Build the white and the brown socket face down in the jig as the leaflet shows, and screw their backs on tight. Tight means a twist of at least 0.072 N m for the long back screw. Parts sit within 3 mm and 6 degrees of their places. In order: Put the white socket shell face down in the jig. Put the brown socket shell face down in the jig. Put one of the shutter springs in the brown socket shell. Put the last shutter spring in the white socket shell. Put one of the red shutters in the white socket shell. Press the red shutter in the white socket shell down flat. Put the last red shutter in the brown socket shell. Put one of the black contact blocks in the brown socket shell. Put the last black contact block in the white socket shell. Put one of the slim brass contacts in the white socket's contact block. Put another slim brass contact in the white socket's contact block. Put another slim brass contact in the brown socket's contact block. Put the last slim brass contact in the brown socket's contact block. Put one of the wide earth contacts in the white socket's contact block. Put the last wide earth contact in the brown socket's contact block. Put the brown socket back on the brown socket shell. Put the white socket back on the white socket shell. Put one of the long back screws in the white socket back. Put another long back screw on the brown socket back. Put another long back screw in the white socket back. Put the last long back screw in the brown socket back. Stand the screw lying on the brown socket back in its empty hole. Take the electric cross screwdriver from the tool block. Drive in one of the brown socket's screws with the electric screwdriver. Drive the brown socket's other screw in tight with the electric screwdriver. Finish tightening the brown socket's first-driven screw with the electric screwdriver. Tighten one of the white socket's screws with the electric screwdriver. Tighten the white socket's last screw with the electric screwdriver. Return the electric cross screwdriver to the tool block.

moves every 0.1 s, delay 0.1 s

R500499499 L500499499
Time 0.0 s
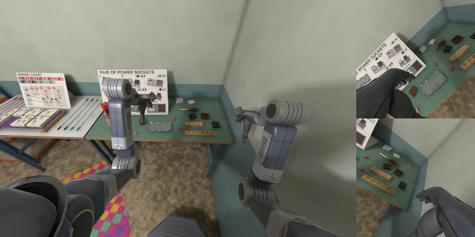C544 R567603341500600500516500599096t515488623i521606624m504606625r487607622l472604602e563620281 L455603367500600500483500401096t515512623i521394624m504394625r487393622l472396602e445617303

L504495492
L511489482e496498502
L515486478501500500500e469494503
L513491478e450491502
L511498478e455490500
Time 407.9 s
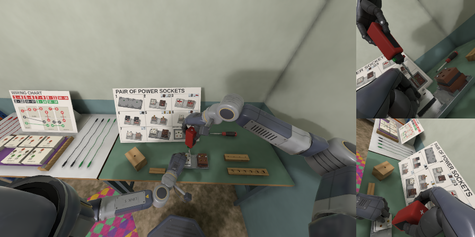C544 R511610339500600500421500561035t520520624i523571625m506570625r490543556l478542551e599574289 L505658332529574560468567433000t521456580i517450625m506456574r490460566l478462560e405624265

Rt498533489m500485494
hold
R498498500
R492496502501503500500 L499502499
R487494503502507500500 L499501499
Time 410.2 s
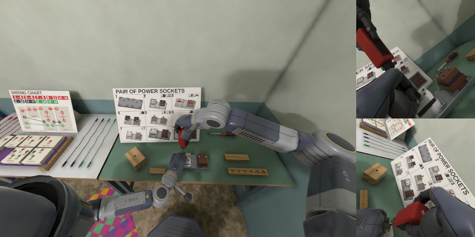C544 R502610338501600503431498573036t515521624i523571625m506572625r490543556l478542551e593573295 L505658332529574560468567433000t521456580i517450625m506456574r490460566l478462560e405624265

R497502499e500501500
R498502499e500499500
Re502499499
hold
Li499497500
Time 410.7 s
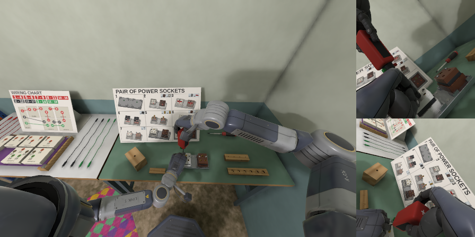C544 R501612338501600503431498573036t515520624i523571625m506572625r490543556l478542551e593573295 L505658332529574560468567433000t521456580i517450625m506456574r490460566l478462560e405624265

Rt503533490i499484496m499483493
R499500499
R499501499
R499503499
R499504499
R499505499
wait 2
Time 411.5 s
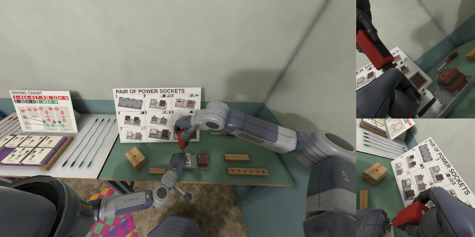C544 R501612338501600504431498573036t515520624i524571625m506571625r490543556l478542551e593573295 L505658332529574560468567433000t521456580i517450625m506456574r490460566l478462560e405624265

R499505499
hold
hold
hold
hold
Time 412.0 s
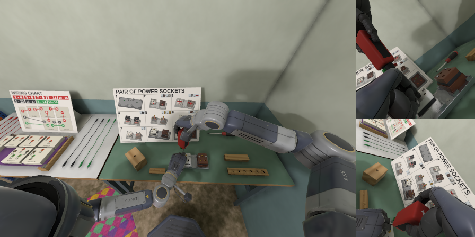C544 R501612338501600504431498573036t515520624i524571625m506571625r490543556l478542551e593573295 L505658332529574560468567433000t521456580i517450625m506456574r490460566l478462560e405624265

R499505499
hold
hold
hold
hold
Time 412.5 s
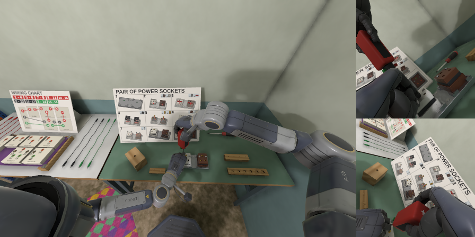C544 R501612338501600503431498573036t515520624i524571625m506571625r490543556l478542551e593573295 L505658332529574560468567433000t521456580i517450625m506456574r490460566l478462560e405624265

hold
hold
hold
R499505499t504533489
hold
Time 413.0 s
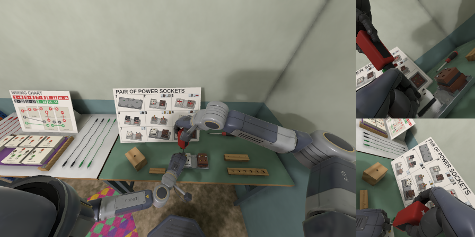C544 R501612338501600503431498573036t515520624i524571625m506571625r490543556l478542551e593573295 L505658332529574560468567433000t521456580i517450625m506456574r490460566l478462560e405624265

hold
hold
hold
hold
hold
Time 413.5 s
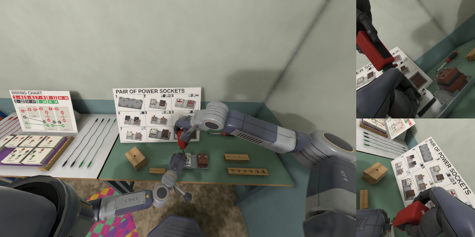C544 R501612338501600503431498573036t516520624i524571625m506571625r490543556l478542551e593573295 L505658332529574560468567433000t521456580i517450625m506456574r490460566l478462560e405624265

R499505499
hold
hold
hold
hold
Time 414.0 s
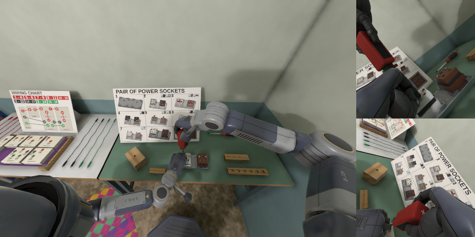C544 R501613338501600503431498573036t516520624i524571625m506571625r490543556l478542551e593573295 L505658332529574560468567433000t521456580i517450625m506456574r490460566l478462560e405624265

hold
hold
hold
hold
hold
